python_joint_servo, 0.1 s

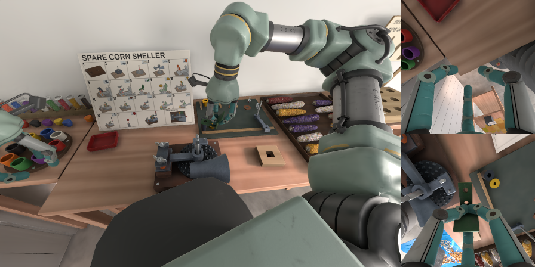R joints 115 49 -92 122 -105 114 -72, 392 -208 130, 2 5 -100, 30 -95 -4, 1, tips 0 -7 146, 6 2 146, -10 6 147. L joints 123 55 -100 118 -106 118 -83, 395 267 148, 1 0 -100, -27 -96 -1, 45, tips 0 30 146, 27 -15 147, -26 -16 146. Torso joints 194. Base. Head -22 47. Camera 99 -30 429, 63 -26 -73, -37 -93 0
right.servo_j([2.002, 0.862, -1.600, 2.123, -1.839, 1.988, -1.255])
right.gripper.move(0.001)
right.move_thumb(0.000, -0.007, 0.146)
right.move_index(0.006, 0.002, 0.146)
right.move_middle(-0.010, 0.006, 0.147)
left.servo_j([2.153, 0.956, -1.752, 2.061, -1.848, 2.067, -1.446])
left.gripper.move(0.045)
left.move_thumb(0.000, 0.030, 0.146)
left.move_index(0.027, -0.015, 0.147)
left.move_middle(-0.026, -0.016, 0.146)
torso.move(0.194)
base.move(0.000, 0.000, 0.000)
head.move(-0.384, 0.821)

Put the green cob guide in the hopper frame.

right.servo_j([2.016, 0.837, -1.593, 2.151, -1.797, 1.956, -1.550])
right.gripper.move(0.000)
right.move_thumb(0.000, 0.004, 0.140)
right.move_index(-0.011, -0.006, 0.135)
right.move_middle(0.006, -0.004, 0.137)
left.move_thumb(0.000, 0.031, 0.146)
